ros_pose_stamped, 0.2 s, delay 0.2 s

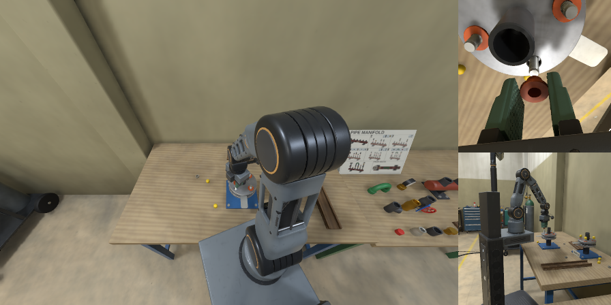R 345 -25 1011, 0 1 -100, -96 -29 0, 27. Base. Head -21 48. Camera 14 138 1610, 63 -24 -74, -36 -93 0
pose: {position: {x: 0.3453, y: -0.0245, z: 1.0112}, orientation: {x: -0.802, y: 0.597, z: 0.003, w: 0.001}}
gripper: {position: 0.0267}
base: {forward: 0.0000, left: 0.0000, turn_left: 0.000}
head: {pan: -0.365, tilt: 0.833}

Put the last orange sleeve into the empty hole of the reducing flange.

pose: {position: {x: 0.3453, y: -0.0245, z: 1.0035}, orientation: {x: -0.802, y: 0.597, z: 0.003, w: 0.001}}
gripper: {position: 0.0000}
